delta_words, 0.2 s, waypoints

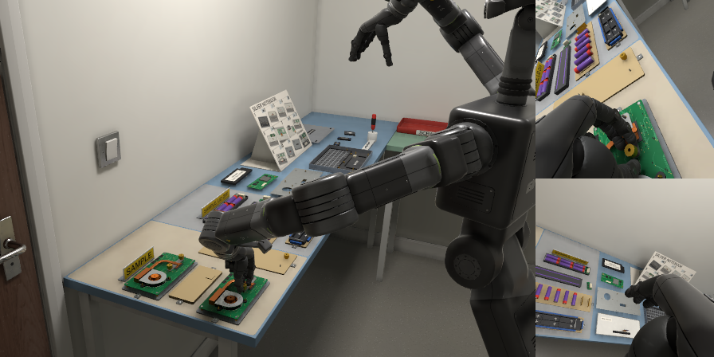R 285 174 1333, 0 100 0, -70 0 71, 96, tips 15 -12 123, 21 106 124, 4 106 125, -13 107 122, -28 104 102. L -45 687 1012, 1 100 -1, -31 -1 -95, 18, tips 15 -31 124, 24 -63 125, 6 -64 126, -10 -40 65, -22 -39 58. Base. Camera 725, 1 37 93, 100 -3 0

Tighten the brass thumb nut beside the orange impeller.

R right 1 L right 2 up 1 ccw 22 tipleft 1 open 1t500500500i500499500m500500500r500500501l500500501
